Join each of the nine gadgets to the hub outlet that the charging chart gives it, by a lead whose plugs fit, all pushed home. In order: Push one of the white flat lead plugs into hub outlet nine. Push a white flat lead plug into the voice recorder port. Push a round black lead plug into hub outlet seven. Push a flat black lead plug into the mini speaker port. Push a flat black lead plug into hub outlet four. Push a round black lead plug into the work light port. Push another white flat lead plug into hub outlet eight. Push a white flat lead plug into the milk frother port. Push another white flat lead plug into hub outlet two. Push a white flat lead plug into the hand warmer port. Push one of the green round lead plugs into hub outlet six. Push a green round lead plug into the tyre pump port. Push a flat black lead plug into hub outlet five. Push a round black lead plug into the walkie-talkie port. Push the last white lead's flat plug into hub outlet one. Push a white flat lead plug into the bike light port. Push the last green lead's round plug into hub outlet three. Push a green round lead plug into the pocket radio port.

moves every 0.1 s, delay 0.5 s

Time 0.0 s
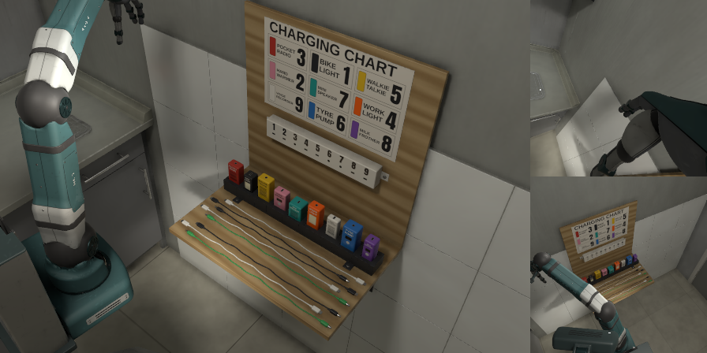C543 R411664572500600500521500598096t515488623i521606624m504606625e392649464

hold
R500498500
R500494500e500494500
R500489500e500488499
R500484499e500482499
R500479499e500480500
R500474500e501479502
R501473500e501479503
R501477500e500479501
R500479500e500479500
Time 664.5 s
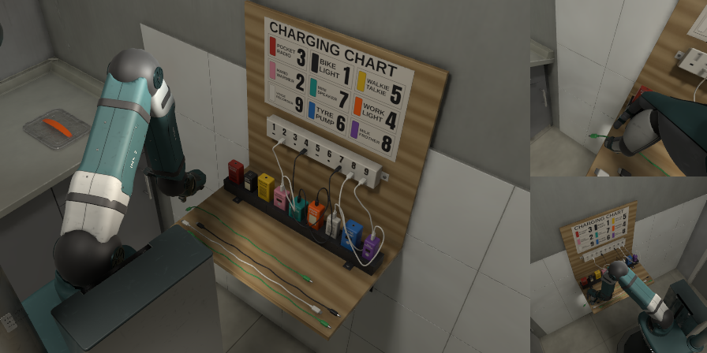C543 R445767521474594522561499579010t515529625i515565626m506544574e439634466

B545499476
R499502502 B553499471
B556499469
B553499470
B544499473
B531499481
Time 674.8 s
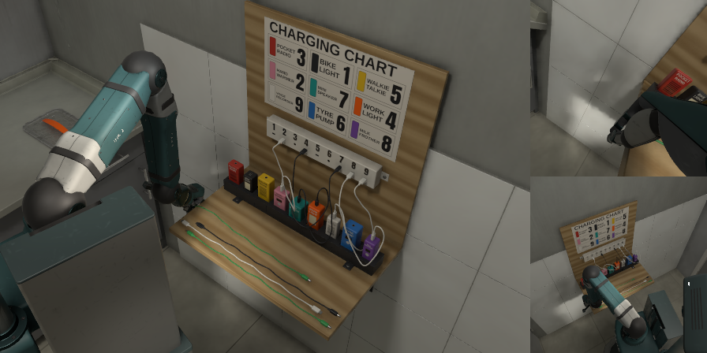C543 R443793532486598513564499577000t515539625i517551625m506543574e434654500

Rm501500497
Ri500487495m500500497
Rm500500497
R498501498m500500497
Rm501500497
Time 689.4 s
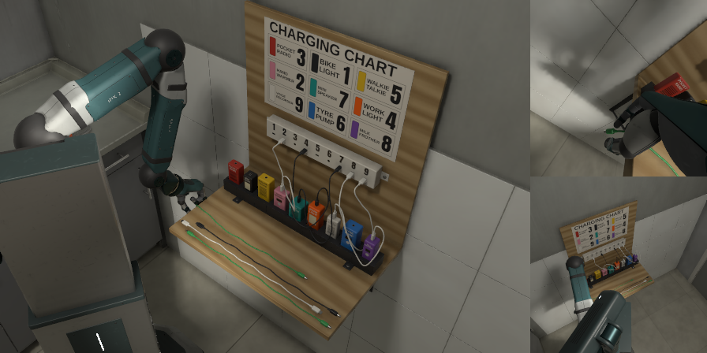C543 R445793534504600496576500566012t515528624i516566625m506544575e441655528

Rt500504500i500495500m500499500
Rt500503500i500495500
Rt500503500i500495500
Rt500503500i501494500
Rt500503500i501494500
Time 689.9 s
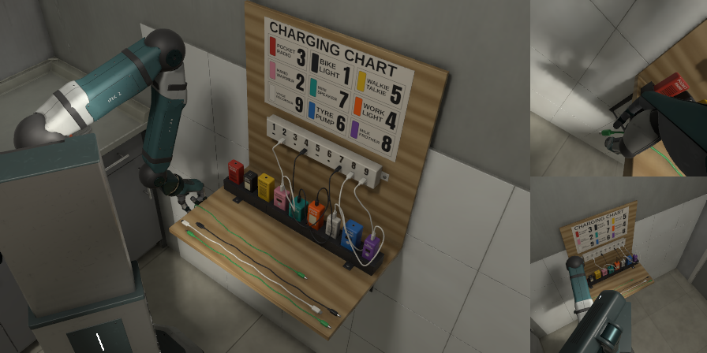C543 R445793534504600496576500565009t515530624i516563626m506544574e441655528

Rt500503500i501494499
Rt500504500i501494499
Rt500499500i501495499
hold
Rt499503499i500497499
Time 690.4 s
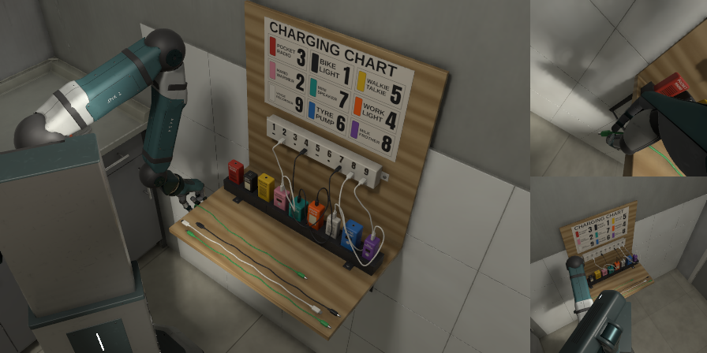C543 R445793535504600496576500565000t515535624i516556626m506543574e441655528

Rt500508498i501494498m500500498
Rt500509498i501494498m500500497
Rt500508498i501495498
Rm500500497
Ri500494498m501500497
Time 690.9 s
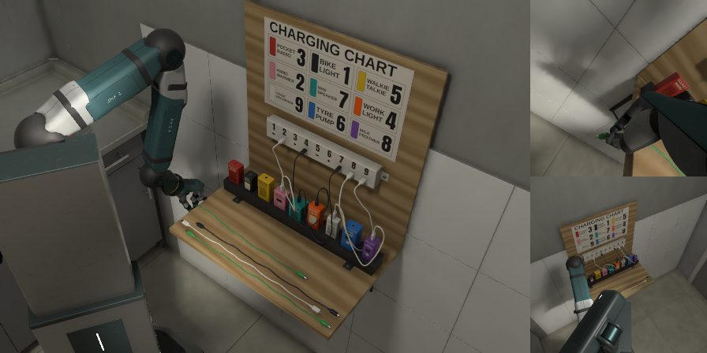C543 R445793535503600496576500565000t516535624i517551625m506543574e441655528

Rt499508498m501500497
Rm500500497
Ri501494498
hold
hold
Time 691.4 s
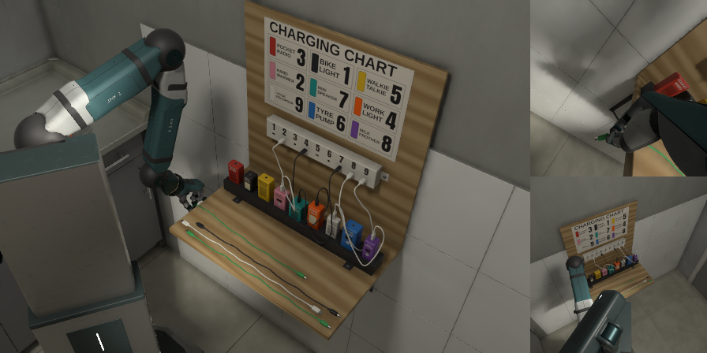C543 R445793535503600496576500565000t516536625i517550625m506544570e441655528

hold
hold
hold
Ri501494498
Rt499503499i500499499m500500502
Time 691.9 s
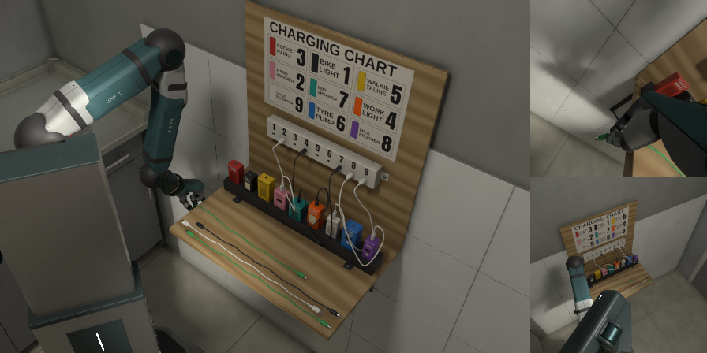C543 R445793535503600496576500565000t516537625i517551625m506544567e441655528

Rt499496500i499509501
Rt499492500i498517501m500500506
Rt499492500i498517500m500500506
Ri499510498m500500506
Rt500498500i500503499
